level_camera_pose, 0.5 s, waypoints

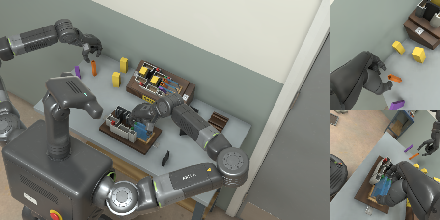R -14 1187 857, -1 100 -1, -86 0 51, 36, tips 15 11 124, 14 81 125, 6 45 63, -10 43 56, -22 42 51. L -232 1169 1209, 0 100 0, -69 0 -73, 21, tips 15 -22 124, 15 -72 125, 7 -43 74, -10 -40 66, -22 -40 59. Base. Camera 1277, 5 78 62, 100 -7 0
R496797464499600499414500551036t500500500i500500500m500500500r500500500l500500500 L442792552500600500431500427021t500500500i500500500m500500500r500500500l500500500 B500500500

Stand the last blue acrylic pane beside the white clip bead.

R497798464499600499414500551022t501510500i501490499 L442794552500600500432500427016t500495500i500504500r500500499
